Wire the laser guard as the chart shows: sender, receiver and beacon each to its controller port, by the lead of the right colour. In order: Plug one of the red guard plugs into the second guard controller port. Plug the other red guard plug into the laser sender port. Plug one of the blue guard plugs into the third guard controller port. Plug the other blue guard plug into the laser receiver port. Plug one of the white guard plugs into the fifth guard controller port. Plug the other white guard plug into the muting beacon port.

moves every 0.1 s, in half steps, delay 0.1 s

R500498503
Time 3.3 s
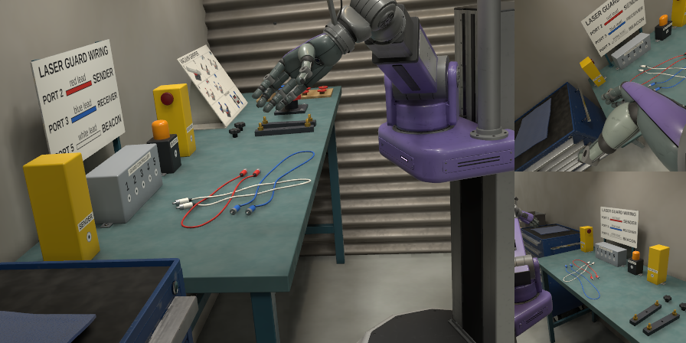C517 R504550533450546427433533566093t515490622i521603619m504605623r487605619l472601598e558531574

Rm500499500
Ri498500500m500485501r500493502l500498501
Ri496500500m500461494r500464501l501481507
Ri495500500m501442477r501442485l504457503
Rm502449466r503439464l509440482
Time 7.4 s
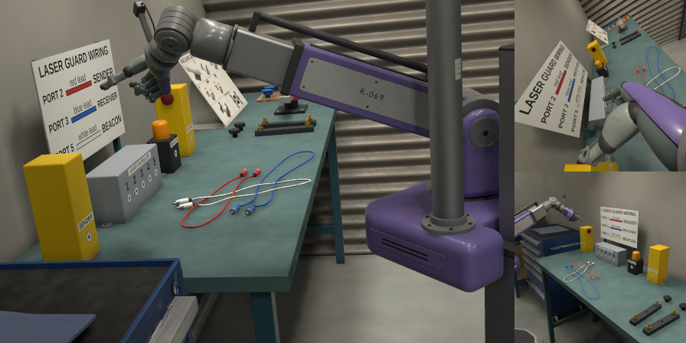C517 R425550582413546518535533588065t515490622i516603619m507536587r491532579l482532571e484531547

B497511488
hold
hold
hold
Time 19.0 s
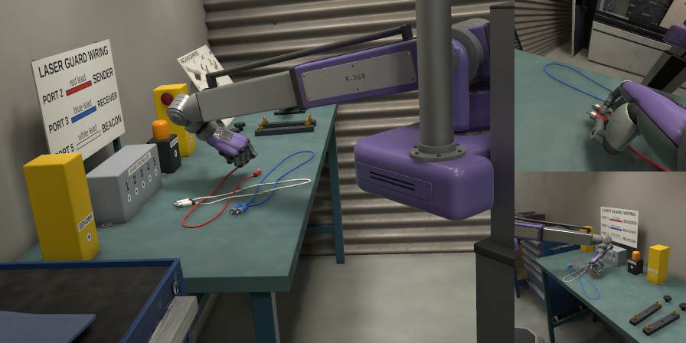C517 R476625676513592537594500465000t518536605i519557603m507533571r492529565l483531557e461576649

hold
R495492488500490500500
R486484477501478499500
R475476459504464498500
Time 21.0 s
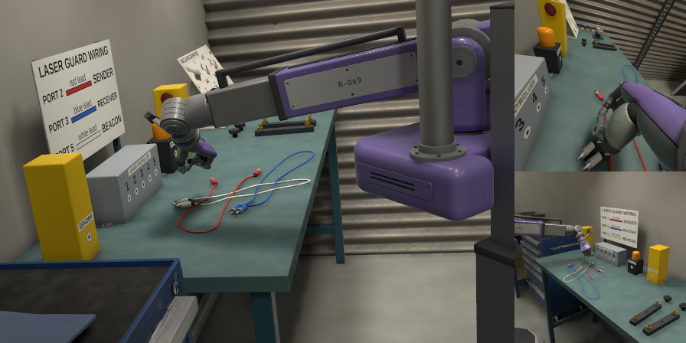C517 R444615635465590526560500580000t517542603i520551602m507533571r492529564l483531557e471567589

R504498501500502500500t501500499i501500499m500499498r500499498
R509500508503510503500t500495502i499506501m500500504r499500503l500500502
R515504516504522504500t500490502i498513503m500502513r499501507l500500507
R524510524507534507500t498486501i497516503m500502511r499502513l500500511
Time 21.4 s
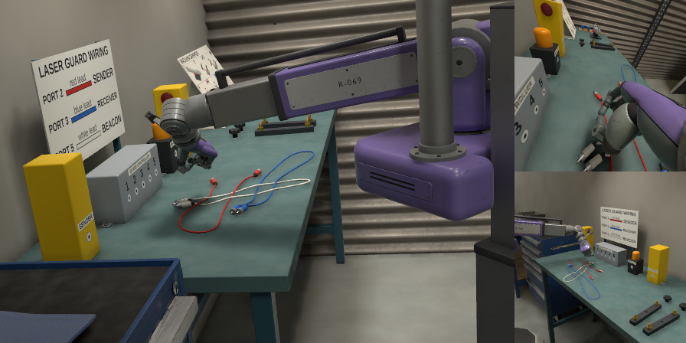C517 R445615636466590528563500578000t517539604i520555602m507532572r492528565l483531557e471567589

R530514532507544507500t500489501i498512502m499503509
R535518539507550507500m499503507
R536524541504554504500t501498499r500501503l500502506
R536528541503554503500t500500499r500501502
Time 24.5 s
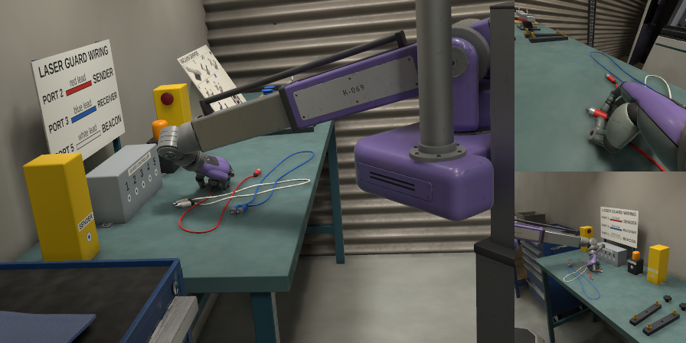C517 R456634662485587548595500530000t519536601i519561602m507533581r491530574l483531565e460586615

R503462500t499501500i500499501m500499496r500499496l500499496
R503462500t500504499i500496499m500499496r500499496
R503468500m500499496r500499496l500500498
R503476500m500500496r500499496
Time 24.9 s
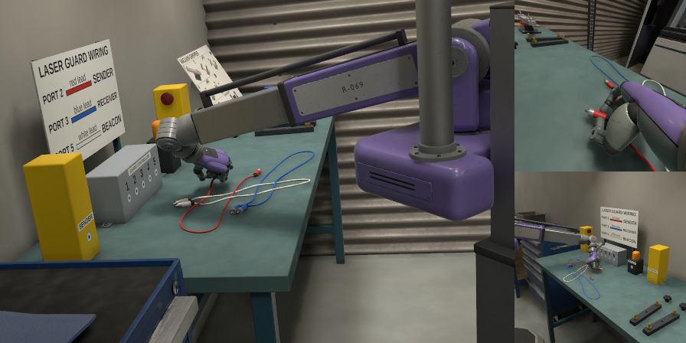C517 R457628662485587548595500530000t518536603i519561604m507532576r492529570l484530560e460581615

Rt500505498i501495498r500500496l500501499
R501494499m500500497l500501499
Rm500501498r500500497
hold
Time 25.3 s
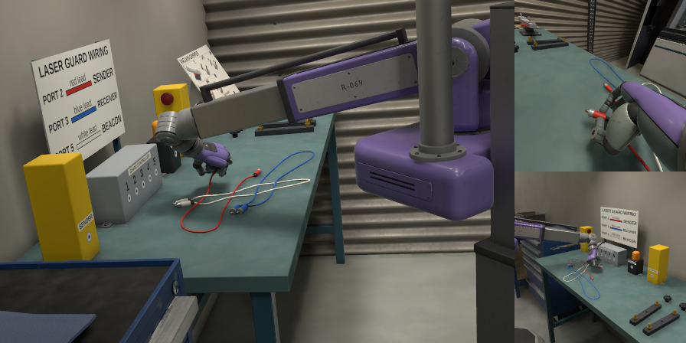C517 R457625662485587548595500530000t517536603i519560604m507532572r492528566l483531557e460578615

hold
hold
R497488489500490500500
R489478474503480500500
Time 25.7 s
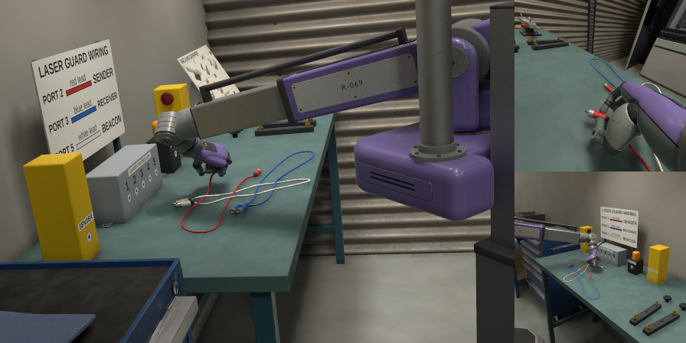C517 R456625662485587548595500530000t517536604i519560604m507533570r492528565l483531557e460578615

R479466454506466503500
R473460441507454504500
R468458431506446505500
R465462428506444505500t502506497r500501498
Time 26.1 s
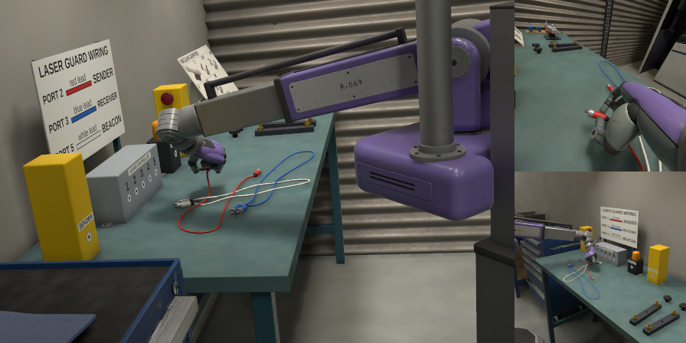C517 R452620654475585546587499549000t517536604i519560604m507533570r492528565l483531557e464574604

R462472426503442503500t502508496i501494497
R461484424501442501500i501493496
R456500423499442499500t501509495i501492496
R452516422496442496500t501510494i502491495
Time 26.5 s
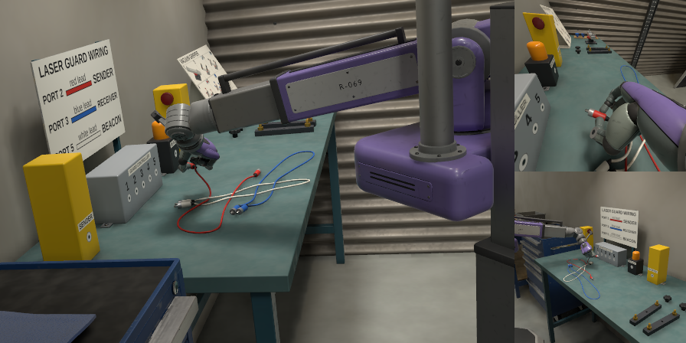C517 R444614640458584535563499578000t518537604i519560604m507533570r492529564l483531557e473570590

R441528434496446496500t502511494m500500499
R432532447496450496500i502490495
R435528471497462497500
R444522490499474499500
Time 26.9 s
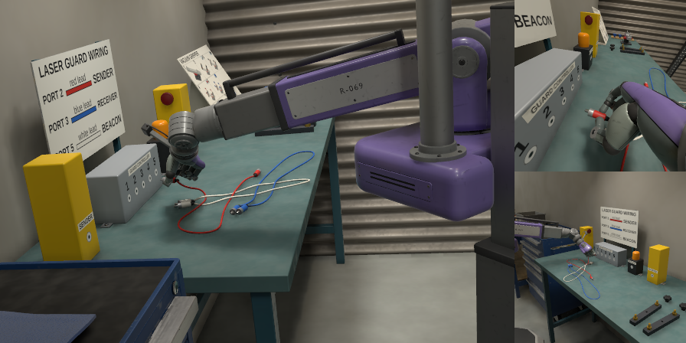C517 R432619625451586517531499595000t518537604i519559604m507533570r492529564l483531557e475573582

R460514502497486500500
R478508504499494501500t501512493
R492502503t501510494i501493496r500500498l501500500
R499500501500498500500t501507496i501496498
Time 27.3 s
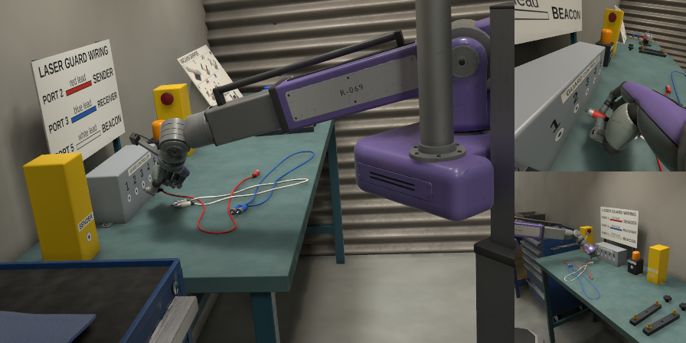C517 R423622624450586509519500598000t518537604i519559604m507533570r492529564l483531557e470575584

Rt501506496i500497498
hold
Rl500500501
Ri501495498
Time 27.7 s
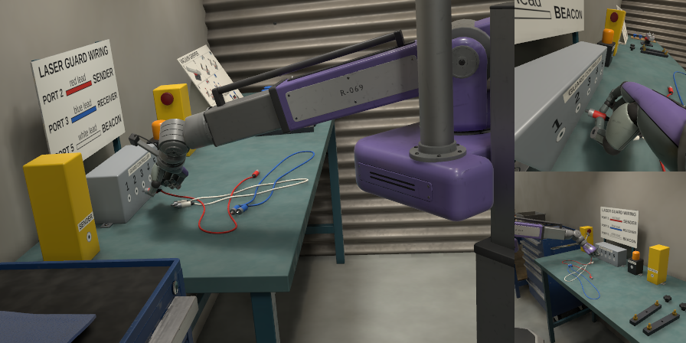C517 R423623624450586509518500598000t518537604i519560604m507533570r492529564l483531556e469575584

hold
hold
hold
R497498500502504504500
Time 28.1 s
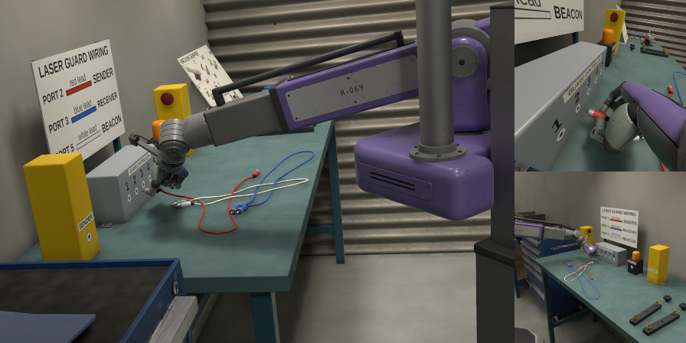C517 R423623624450586509518500598000t518537603i519560604m507533570r492529564l483531556e469575584

R493498499502506507500
R490498499
R489498501
R489498503
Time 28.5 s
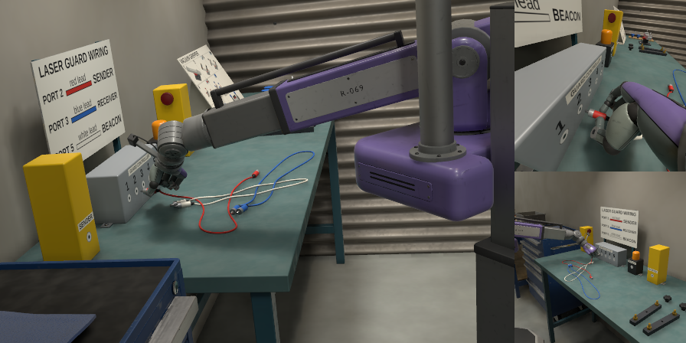C517 R421623624448585511520500598000t518537603i519560604m507533570r492529564l483531556e468576584

R490498502
R493498502
R494496500
R494496500
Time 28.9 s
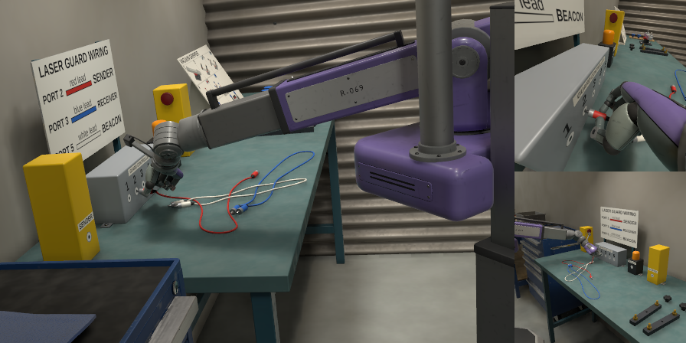C517 R419623625448585511521500598000t518537603i519560604m507533570r492529564l483531556e466576584

R494498500i501494497
Rt502507497i501493496
Rt502508496i501492496
Rt503509495i502492495
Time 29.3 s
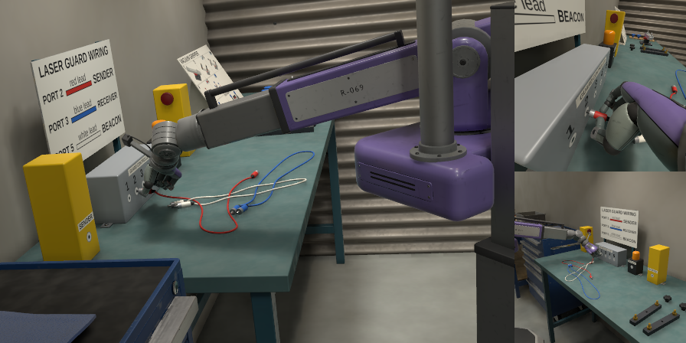C517 R418623625448585511521500598000t517537603i519560604m507533570r492529564l483531556e465576584

Rt503510494i502492495
Rt503511493i502491495
R499498501
hold
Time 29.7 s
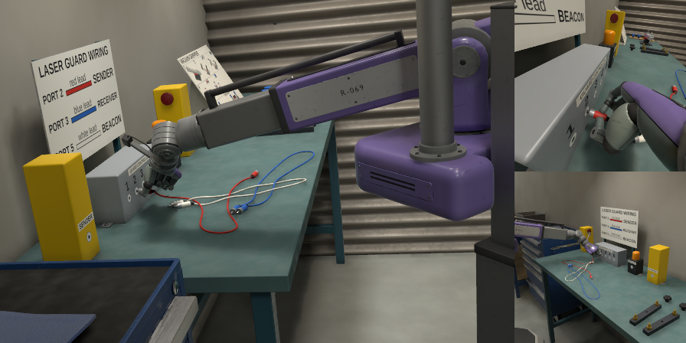C517 R418623625448585511521500598000t518537604i520559603m507533570r492529564l483531556e465576584

hold
R496498502t503517489i502487492m500500501r499500499l501500501
Rt504520486i503484490
R493498502
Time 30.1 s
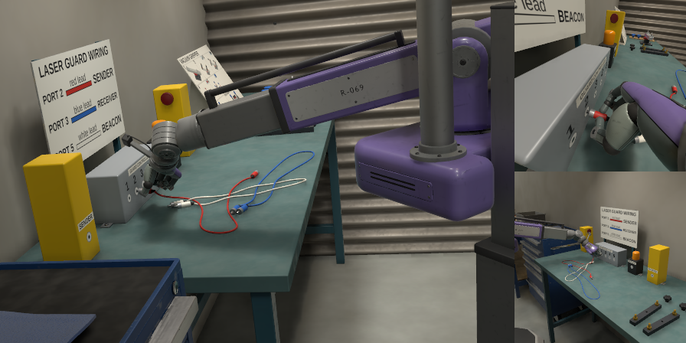C517 R418623625448585511521500598000t518537604i520559603m507533570r492529564l483531556e465576584

R492498503t504521485i503483489
R489498503m500500499
R486500504
R486500504
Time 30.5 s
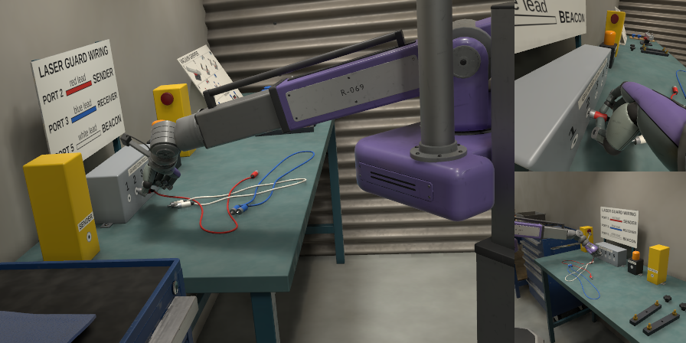C517 R417622625448585511521500598000t516538604i519559603m507533570r492529564l483531556e464576584

R486500504
R486500504
R487502502
hold
